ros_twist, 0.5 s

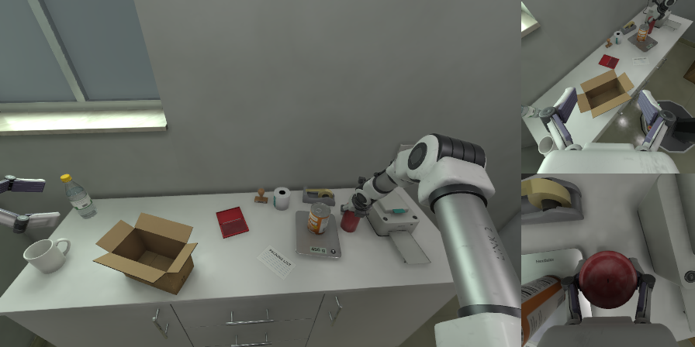R 648 -556 75, 37 -20 -91, -47 -88 1, 65. L 549 277 457, 46 -68 -58, -87 -48 -12, 96. Camera 139 -23 764, 76 -22 -61, -27 -96 0

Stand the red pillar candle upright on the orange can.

right_twist: {linear: {x: 0.001, y: -0.002, z: 0.081}, angular: {x: 0.00, y: 0.00, z: 0.00}}
right_gripper: {position: 0.052}
left_twist: {linear: {x: 0.002, y: -0.002, z: 0.000}, angular: {x: 0.00, y: 0.00, z: 0.00}}
left_gripper: {position: 0.096}
